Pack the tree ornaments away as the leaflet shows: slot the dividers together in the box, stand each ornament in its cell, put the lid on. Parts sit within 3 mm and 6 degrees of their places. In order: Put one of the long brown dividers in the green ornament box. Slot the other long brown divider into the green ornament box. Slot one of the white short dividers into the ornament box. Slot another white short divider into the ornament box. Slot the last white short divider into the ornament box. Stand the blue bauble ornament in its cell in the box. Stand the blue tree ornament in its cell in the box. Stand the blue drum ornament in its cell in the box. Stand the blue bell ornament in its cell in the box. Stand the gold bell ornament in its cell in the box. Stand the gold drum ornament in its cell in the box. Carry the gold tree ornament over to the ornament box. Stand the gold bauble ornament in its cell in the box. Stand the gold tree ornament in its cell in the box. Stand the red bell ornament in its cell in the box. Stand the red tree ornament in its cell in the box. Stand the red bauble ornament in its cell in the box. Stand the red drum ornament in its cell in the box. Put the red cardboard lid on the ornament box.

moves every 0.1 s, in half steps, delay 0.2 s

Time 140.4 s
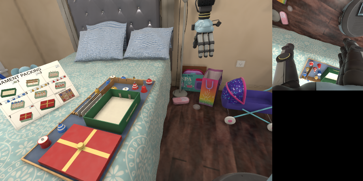C533 R593577475500600500500500400152t500408676i530590678m500590678r470590678e576412413

hold
B501500497
B503500490
B505500479
R503500500 B508500468
B511500459
B513499450
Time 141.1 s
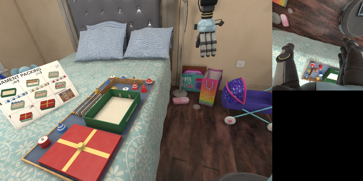C533 R599577477501600500496500400152t500408676i530590678m500590678r470590678e578413415

B515499442
R503500500 B517499437
B518499432
B519499428
B520499425
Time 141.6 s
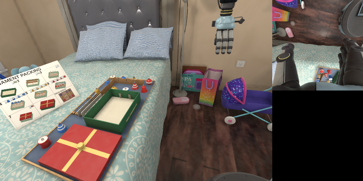C533 R630578480500600500475500403152t500408676i530590678m500590678r470590678e595413423

B520499425
B520499426
B519499429
B517499432
B516499438
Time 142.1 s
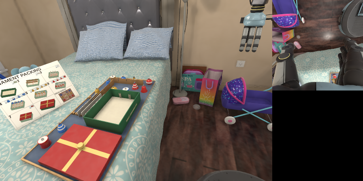C533 R669578475500600500449500414152t500408676i530590678m500590678r470590678e620413430

B515499445
B513499454
B510499463
B507499473
R498498500 B504500483
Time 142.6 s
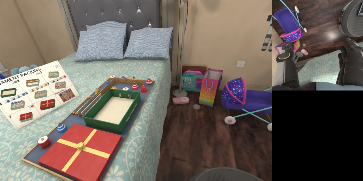C533 R697578465500600500432500426152t500408676i530590678m500590678r470590678e642413430

R496498501 B503500493
B510500499
B524500500
B539500500
B548500501
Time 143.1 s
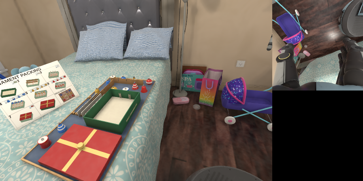C533 R701577463500600500429500429152t500408676i530590678m500590678r470590678e646412431

B550500501
B546500501
B535500500
B520500500
hold
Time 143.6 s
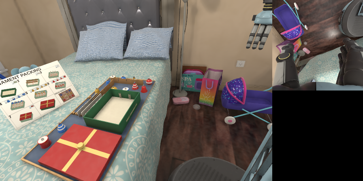C533 R683577481501600500429500429152t500408676i530590678m500590678r470590678e629412448

hold
hold
hold
hold
hold
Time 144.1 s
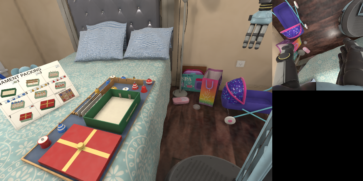C533 R681577483500600500429500429152t500408676i530590678m500590678r470590678e625412451

hold
hold
R496498500
R474494501500498500500t500503500i500497500m500497500r500497500
R447488503498496500500t500507500i500493500m500493500r500493500
